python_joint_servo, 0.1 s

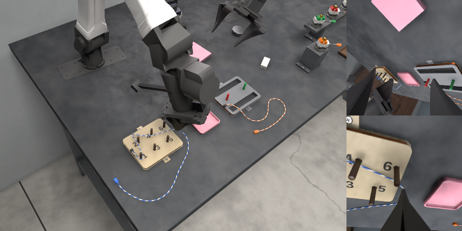R joints 12 13 112 37 83 -21, 404 -219 28, 29 19 -94, -57 83 -1, 0. L joints 41 -10 124 32 66 7, 250 38 110, 13 -64 -75, 69 61 -40, 75. Camera 743 -493 651, -48 37 -80, 53 84 7
right.servo_j([0.215, 0.221, 1.953, 0.639, 1.448, -0.366])
right.gripper.move(0.000)
left.servo_j([0.715, -0.179, 2.160, 0.554, 1.159, 0.131])
left.gripper.move(0.075)

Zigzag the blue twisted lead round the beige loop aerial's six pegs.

right.servo_j([0.261, 0.244, 1.891, 0.634, 1.464, -0.323])
